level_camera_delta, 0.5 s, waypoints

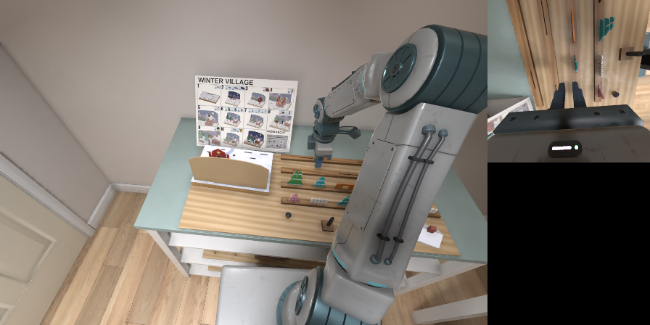R 261 603 508, 10 99 -1, -12 0 -99, 14. Base. Camera 1542, 0 77 64, 100 0 0

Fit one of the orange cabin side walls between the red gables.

R620562465500497496500 B500500500
